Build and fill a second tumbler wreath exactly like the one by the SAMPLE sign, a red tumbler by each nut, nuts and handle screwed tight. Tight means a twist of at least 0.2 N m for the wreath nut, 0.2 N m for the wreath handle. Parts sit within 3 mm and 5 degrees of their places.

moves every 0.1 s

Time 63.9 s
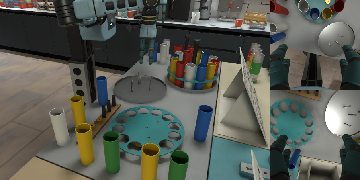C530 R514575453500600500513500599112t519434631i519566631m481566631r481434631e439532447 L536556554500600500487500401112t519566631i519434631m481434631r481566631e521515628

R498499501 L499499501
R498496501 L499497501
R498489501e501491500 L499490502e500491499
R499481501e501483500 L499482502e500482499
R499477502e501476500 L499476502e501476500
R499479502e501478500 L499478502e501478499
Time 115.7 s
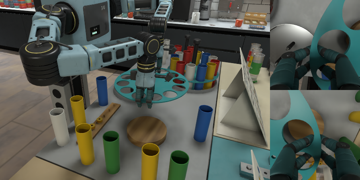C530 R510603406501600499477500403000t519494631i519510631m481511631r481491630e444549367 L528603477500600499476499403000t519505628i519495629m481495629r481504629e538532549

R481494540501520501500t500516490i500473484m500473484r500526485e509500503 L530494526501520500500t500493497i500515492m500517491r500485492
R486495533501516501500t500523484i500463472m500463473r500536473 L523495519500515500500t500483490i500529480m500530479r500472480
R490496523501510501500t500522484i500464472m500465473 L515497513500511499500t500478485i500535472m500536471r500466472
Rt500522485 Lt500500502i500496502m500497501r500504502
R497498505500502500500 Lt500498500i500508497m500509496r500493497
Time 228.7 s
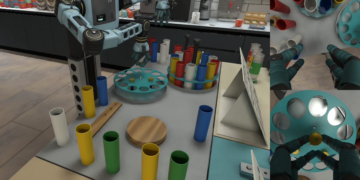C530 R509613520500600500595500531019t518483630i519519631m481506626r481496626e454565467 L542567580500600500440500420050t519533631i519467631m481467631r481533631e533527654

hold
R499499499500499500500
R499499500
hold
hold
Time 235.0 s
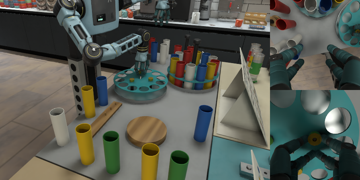C530 R511628524500600500543500590019t518482630i519517630m481506626r481496626e449585480 L542567580500600500440500420050t519533631i519467631m481467631r481533631e533527654

hold
Rt500511496i499482492m500490495r500509495
Rt500499500i500499500m500501500r500501500
Rt500498500i500502500m500502500r500498500
Rt500496500i500504500m500504500r500496500
Rt500493500i500506500m500510502r500487502
Rt500493501i500507501m500513504r500485504
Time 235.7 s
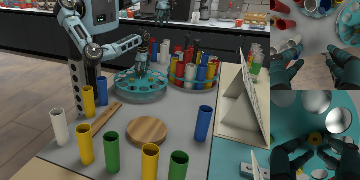C530 R511628523500600500543500590032t518476630i519523630m481513627r481488627e449585480 L542567580500600500440500420050t519533631i519467631m481467631r481533631e533527654

Rt500497501i500504501m500513504r500485504
Rm500510503r500490503
R499499502500489500500r500494501
R500498505500468500500m500504501r500496501
R501497508500448500500
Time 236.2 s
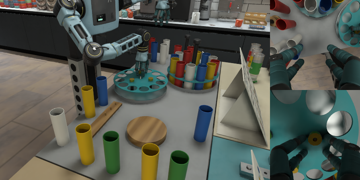C530 R511628524500600500525500597036t518474631i519526631m481525631r481475631e450584480 L542567580500600500440500420050t519533631i519467631m481467631r481533631e533527654

R500497510500436500500t500499500
R498498511500433499500
R495499510500432499500
R493499509500432499500
R492499508500432500500
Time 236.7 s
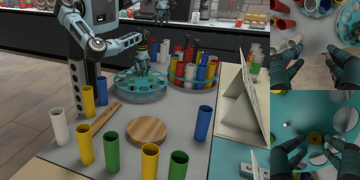C530 R510627529501600500434501576037t518473631i519526631m481526631r481474631e454577476 L542567580500600500440500420050t519533631i519467631m481467631r481533631e533527654

R491499507500432500500
R490499505500432500500
R488500503500432500500
R488500500500432500500
R488499499500431500500
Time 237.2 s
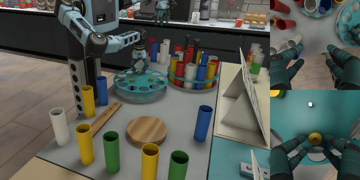C530 R506627530500600500401500488037t518473631i519526631m481526631r481474631e456571473 L542567580500600500440500420050t519533631i519467631m481467631r481533631e533527654

R488499496500431500500
R489499495500431500500
R490500493500432500500
R492499492500432500500
R494499490500432500500
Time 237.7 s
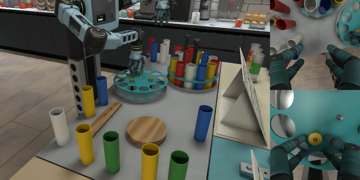C530 R502627528500600500455500410037t518473631i519526631m481526631r481474631e456564468 L542567580500600500440500420050t519533631i519467631m481467631r481533631e533527654

R496499489500432500500
R497500489500432500500
R500500489500432500500
R502500489500432500500
R504499490500432500500
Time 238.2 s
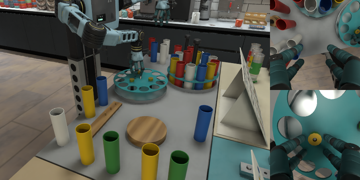C530 R502627524500600500541500409037t518473631i519526631m481526631r481474631e456557465 L542567580500600500440500420050t519533631i519467631m481467631r481533631e533527654

R506499492500431499500
R507499493500431499500
R508500495500431500500
R509500496500432500500
R509500499500432500500
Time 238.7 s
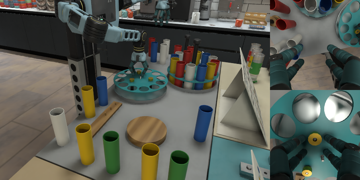C530 R506627521500600500599500483037t518473631i519526631m481526631r481474631e458552465 L542567580500600500440500420050t519533631i519467631m481467631r481533631e533527654

R508499500500444499500
R504499501500464499500
hold
hold
hold
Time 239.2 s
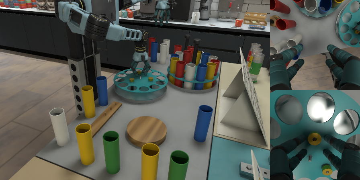C530 R508627521500600500594500534037t518473631i519526631m481526631r481474631e460550466 L542567580500600500440500420050t519533631i519467631m481467631r481533631e533527654

hold
Rt500506500i500494500m500494500r500506500
Rt500505500i500497500m500496500r500503500
Rt500508498i500487496m500487496r500513496
Rt500504500i500495500m500495500r500505500
Rt500504501i500496501m500496501r500504501
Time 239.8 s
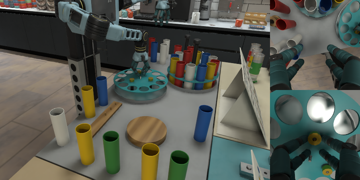C530 R508627521500600500594500533023t518480630i519519630m481517630r481483629e460550466 L542567580500600500440500420050t519533631i519467631m481467631r481533631e533527654

Rt500498501i500503501m500498502r500501502
Rt500506498i500491497m500492497r500508497
Rt500516493i500474488m500477489r500523489
R498500500500504500500t500525488i500463479m500467479r500533479
R495499499500522500500t500523489i500466481m500476484r500525484
R492499499500544500500t501523490m500479487r500521487
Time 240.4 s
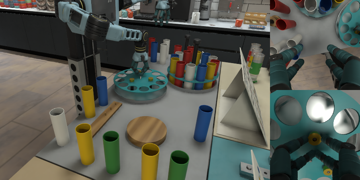C530 R508627521500600500595500531019t518482630i519517630m481505626r481495626e460550466 L542567580500600500440500420050t519533631i519467631m481467631r481533631e533527654

R489499500500562500500i500467482m500480488r500520488
R488499502500569501500t501522491m500481489r500519489
R488499504501571501500t500521491i500468483
R490499506501571500500m500482489r500518489
R491499508500571500500t500520492i500470485m500483490r500517490
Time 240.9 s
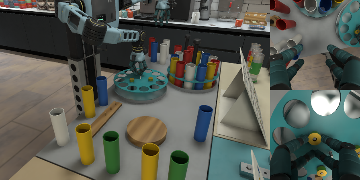C530 R504627522500600500579500439019t519482630i519517630m481505627r481495626e457554464 L542567580500600500440500420050t519533631i519467631m481467631r481533631e533527654

R493499510500571500500
R495499511500572500500i500471486m500484491r500516491
R497499511501572500500t500519492
R499499511501572500500i500471486e499519508
R502500511501571500500t500518493i500472486m500485492r500515492e499520509
